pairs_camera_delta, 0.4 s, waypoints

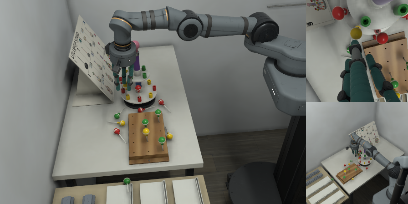R -122 -70 1287, -5 69 73, 86 -34 38, 36. Base. Camera 906, -4 -77 -63

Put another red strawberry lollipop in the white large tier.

position x=-7 y=+43 z=-20 rotation rx=-3.8 ry=+17.5 rz=+17.9 | base forward=+0 left=+0 turn_left=+0.0
